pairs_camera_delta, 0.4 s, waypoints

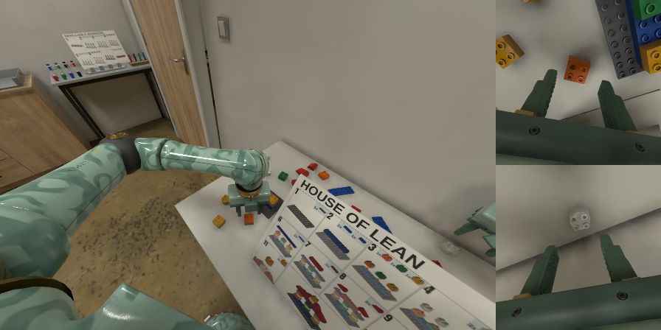R 601 201 435, 21 60 77, -50 -61 61, 52. L 4 147 527, 1 69 72, 99 -9 8, 52. Base. Camera 1302, 0 -70 -71

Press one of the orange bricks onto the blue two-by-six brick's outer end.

R: position x=+0 y=+0 z=+0 | L: position x=-2 y=+11 z=+8 rotation rx=+0.0 ry=+2.1 rz=+2.1 | base forward=+0 left=+0 turn_left=+0.0
